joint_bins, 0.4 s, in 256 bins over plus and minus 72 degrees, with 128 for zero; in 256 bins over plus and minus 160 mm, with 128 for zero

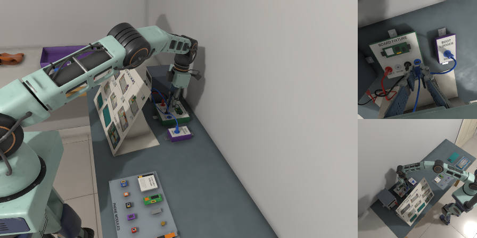R joints -34 70 26 45 -19 77 -140, 474 466 91, -17 -3 -99, 20 -98 0, 15. Torso joints 439. Base. Camera 331 -427 702, 16 78 -60, 99 -14 8

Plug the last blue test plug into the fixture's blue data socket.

128 130 128 127 128 127 127 0 128 128 128 128
